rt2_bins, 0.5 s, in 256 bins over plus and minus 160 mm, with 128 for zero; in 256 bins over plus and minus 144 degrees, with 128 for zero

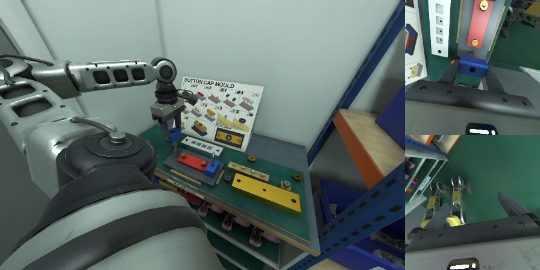R 200 -299 1053, 0 0 -100, 0 -100 0, 110. L 211 479 973, 0 0 -100, -87 -50 0, 58. Base. Head 58 35. Camera 87 75 1251, 43 69 -58, 85 -53 0

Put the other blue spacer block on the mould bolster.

0 128 128 128 128 128 128 0 128 128 86 128 128 128 145 128 128 128 128 128
